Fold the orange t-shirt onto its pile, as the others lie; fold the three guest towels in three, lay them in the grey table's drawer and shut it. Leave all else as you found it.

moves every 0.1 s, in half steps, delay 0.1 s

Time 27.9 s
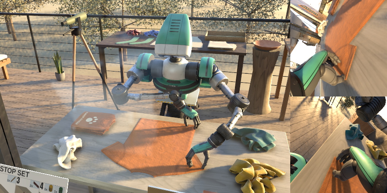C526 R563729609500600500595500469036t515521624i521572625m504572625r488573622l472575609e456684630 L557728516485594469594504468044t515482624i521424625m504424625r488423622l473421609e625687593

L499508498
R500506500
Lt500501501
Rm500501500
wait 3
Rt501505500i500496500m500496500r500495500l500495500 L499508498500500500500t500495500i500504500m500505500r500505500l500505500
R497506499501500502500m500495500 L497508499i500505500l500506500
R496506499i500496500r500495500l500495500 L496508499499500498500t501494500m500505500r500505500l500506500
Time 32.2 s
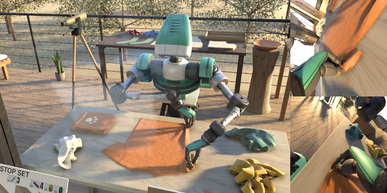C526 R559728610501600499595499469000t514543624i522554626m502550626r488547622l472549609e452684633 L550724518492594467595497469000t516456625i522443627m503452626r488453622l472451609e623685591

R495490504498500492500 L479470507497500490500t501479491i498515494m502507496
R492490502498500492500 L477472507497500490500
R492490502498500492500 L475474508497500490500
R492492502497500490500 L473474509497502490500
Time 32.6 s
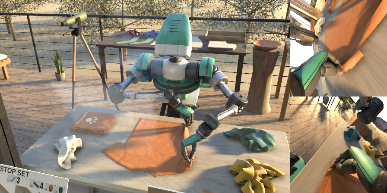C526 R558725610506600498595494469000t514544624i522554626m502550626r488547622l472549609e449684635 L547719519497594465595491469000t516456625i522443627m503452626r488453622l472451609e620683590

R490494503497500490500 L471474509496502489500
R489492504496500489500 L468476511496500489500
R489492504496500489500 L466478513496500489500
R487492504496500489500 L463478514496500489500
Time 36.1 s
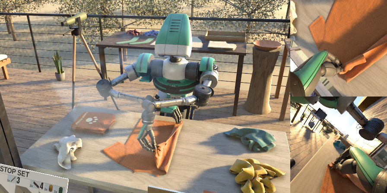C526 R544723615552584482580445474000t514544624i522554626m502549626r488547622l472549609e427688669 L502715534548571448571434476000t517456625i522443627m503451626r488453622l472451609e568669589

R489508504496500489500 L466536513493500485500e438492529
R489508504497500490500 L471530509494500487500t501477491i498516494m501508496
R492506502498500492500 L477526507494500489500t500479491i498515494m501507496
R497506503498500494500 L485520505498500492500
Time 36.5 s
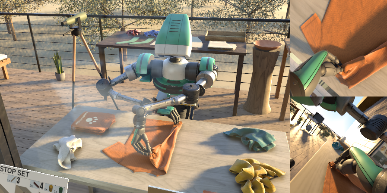C526 R542725615558579480575439475000t514544624i522554626m502549626r488547622l472549609e426691674 L496722536555564446564426479000t517456625i522443627m503451626r488453622l472451609e555668596

R499504503 L490514503499500496500
R498502501 L494506502499502498500
hold
hold
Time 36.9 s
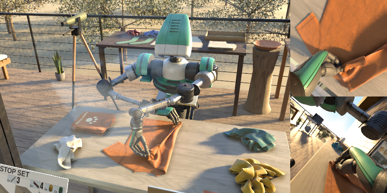C526 R542725615559578480575438476000t514544624i522554626m502549626r488547622l472549609e426692675 L495723536556562445563425479000t517456625i522443627m503451626r488453622l472451609e551669600

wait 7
Rt506536479i496477489m503489494l500501500 Lt500481493i499514495m501506497r500499500l500499500
Rt503520490i498489494m503497497r500503499l499506501 Lt500493496i499506497m501498498r499492500l499494501
Rt501495499i498505499m501510500r499514500l499516501 Lt499509499i499495499m500485501r500487500l499484501
Rt500483500i499515500m502512499r499516501l500517500 Lt498517500i499490499m501479502r499478502l500483500
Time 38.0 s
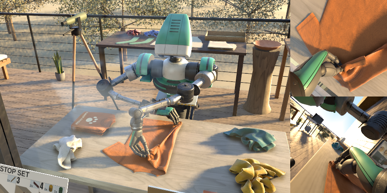C526 R542725615559579480575438476000t515544623i523555626m502551625r488549621l472553610e426692675 L495723536556562445563425479000t517457625i522442626m504449626r487449622l472447610e551669599

Rt500479501i498513499m502515499r501511500 Lt498519500i499489499m501484499r500486500
Rm501511500r501509500l501507499 Lt499512500i500493500m501494498l501493499
Rt500495501i499502500m500506501 Lt500504500i500498500m500500498
Ri500499500
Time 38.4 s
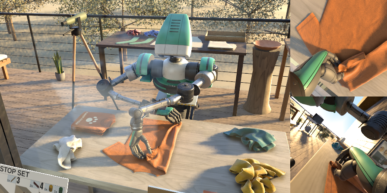C526 R542725615559578480575438476028t515525624i521569625m504567625r488565622l472568609e426692675 L495723536556562445563425479027t515475624i521432625m504432625r487433622l472432609e551669599

Rl500501500 Lt500499500i500501500l500499500
Rt500501500
hold
R500498500 L500498500
L500496500
L498496501
L499496503
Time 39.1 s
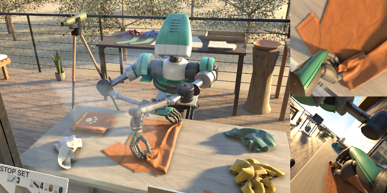C526 R542725615559578480575438476026t515526625i521567625m504568626r488568622l472570609e426692675 L495723536556562445563425479026t515474624i521433625m504432625r487432622l472430609e551669600

L499496503
Re497494497 L500496500
R498498501501500502500 L498496501
R496498501501500504500 L496494501
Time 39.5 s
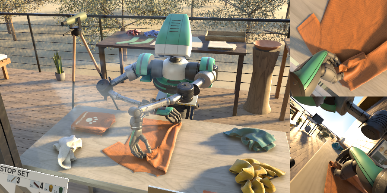C526 R542725615558579480575438476026t515526625i521567625m504568626r488568622l472570609e426691675 L495723537556562445563425479026t515474624i521433625m504432625r487432622l472430609e550669600

R495498504502500506500 L495494504
R493496504502500508500 L494494506
R490496503503500510500 L490494508
R487498504503500510500 L489494510
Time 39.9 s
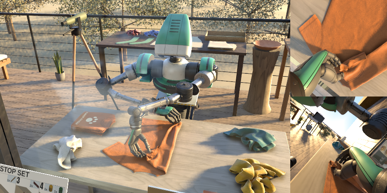C526 R540725616555581481577441475026t515526625i521567625m504568626r488568622l472570609e425688674 L494722537556562445563425479026t515474624i521433625m504432625r487432622l472430609e549668601

R485498505502500508500 L489496510
R485498505502500506500 L489496510
R487498504502500506500 L490494508
R489498506502500506500 L490494508
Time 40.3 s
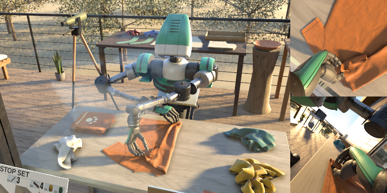C526 R537725617550585482580447474026t515526625i521567625m504568626r488568622l472570609e423684676 L491721539556562445563425479026t515474624i521433625m504432625r487432622l472430609e545667604

R493498504 L494496506
R496498501501500502500
L498500501
L500500500
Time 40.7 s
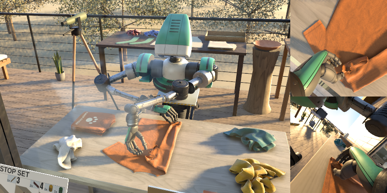C526 R535724618548586483582449473026t515526625i521567625m504568626r488568622l472570609e423684676 L489720540556562445563425479026t515474624i521433625m504432625r487432622l472430609e544667605

hold
hold
R500500500
hold
hold
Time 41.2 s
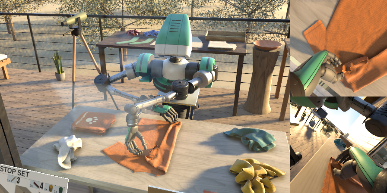C526 R535724618548586483582449473026t515526625i521567625m504568626r488568622l472570609e423684676 L489720540556562445563425479026t515474624i521433625m504432625r487432622l472430609e544667606

hold
R500500500501500502500 L502498499501498502500
L504496499502498506500
R500498500501500502500 L506494498504500507500
R500500500501500504500 L508494499505500509500
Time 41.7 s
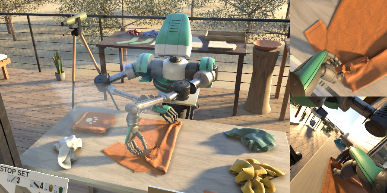C526 R535724617547587484582450473026t515526625i521567625m504568626r488568622l472570609e423683676 L490720540554565447565427478026t515474624i521433625m504432625r487432622l472430609e548667602

L508492499506498511500
R501500502501500504500 L510492499508498512500
R501500502502498506500 L512490498509498514500
R500498500502500506500 L514490498509500516500
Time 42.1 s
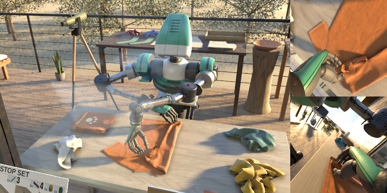C526 R535725618544588485584453473026t515526625i521567625m504568626r488568622l472570609e423683675 L492718540549572451571434475026t515474624i521433625m504432625r487432622l472430609e556667595

R500498500502500506500 L515490495510498518500e550494471
R499500503502500508500 L517490494511498520500
R498500501502500508500 L518490496511498522500
R498500501503500510500 L518492498514498523500
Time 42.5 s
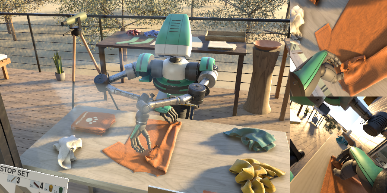C526 R534725618540591486586458472026t515526625i521567625m504568626r488568622l472570609e423682673 L495716539538582457580448472026t515474624i521433625m504432625r487432622l472430609e567667589

R498500501503500510500e500488487 L522494495514498525500
R496500501503500510500 L523494494515498527500
R498500501503500510500 L523496494515498527500
R499502503506498511500 L523496494513498527500
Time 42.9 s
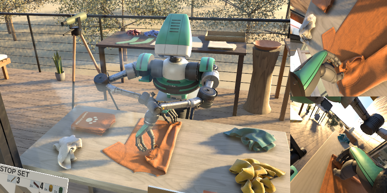C526 R533725618533594488589465471026t515526625i521567625m504568626r488568622l472570609e423680671 L499716539522592466589467468026t515474624i521433625m504432625r487432622l472430609e580672585

R497500503504498513500 L526500496511498526500
R496500501504500513500 L528504495509498522500
R496500501504500513500 L526506496509500520500
R496502501504500513500 L526510496507500521500
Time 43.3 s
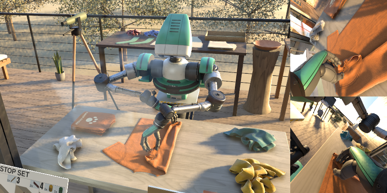C526 R532726619524597492592474471026t515526625i521567625m504568626r488568622l472570609e424679667 L504716538506596473593485467026t515474624i521433625m504432625r487432622l472430609e591677584

R494500502504500513500 L524512496507500521500
R494500502505500515500 L520512498506500519500
R494500502504500513500 L512514498506500517500e529518505
R492500502504502511500 L506516500505500515500
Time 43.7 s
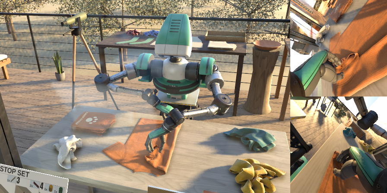C526 R531726619514599495594485470026t515526625i521567625m504568626r488568622l472570609e425677664 L507719537492597477594500467026t515474624i521433625m504432625r487432622l472430609e600683586

R490500503504500511500 L502518499504500511500
R491500505504500511500 L501520502502500508500
R490500503504500511500 L500520500502500508500
R490500503503500510500 L498516501502500506500
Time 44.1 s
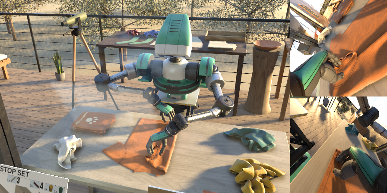C526 R528726620506600498595494469026t515526625i521567625m504568626r488568622l472570609e426676662 L507723537484597479594508467026t515474624i521433625m504432625r487432622l472430609e602686587

R489500504502500508500 L494512502501500504500
R489498506 L490506503
R487498504501500504500 L485504505
R487500504 L477502506
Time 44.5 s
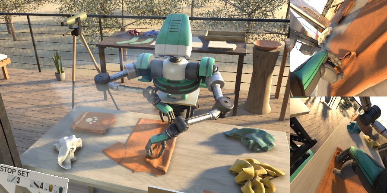C526 R526726621503600499595497469026t515526625i521567625m504568626r488568622l472570609e426675662 L506725537483596480594510467026t515474624i521433625m504432625r487432622l472430609e601688587

R489500504501500502500 L471502507
R489500504501500502500 L469502508
R487498504 L467500509
R487498504501500502500 L470498510
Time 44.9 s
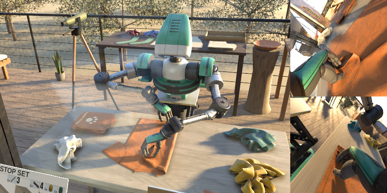C526 R523726621501600500595499469026t515526625i521567625m504568626r488568622l472570609e425675664 L499726539483597480594510467026t515474624i521433625m504432625r487432622l472430609e597688587

R489498506 L470498510
R490498503 L471498509
R490498503 L471498509
R490498503 L470498510
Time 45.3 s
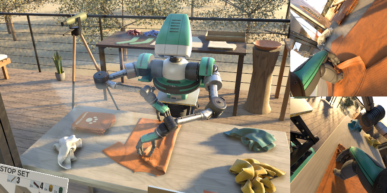C526 R521726622500600500595500469026t515526625i521567625m504568626r488568622l472570609e423674667 L493726541483597480594510467026t515474624i521433625m504432625r487432622l472430609e591687587

R490496503 L471500509
R490496501 L474498511
R490496501 L477498507
R488494502 L481498506e487492500
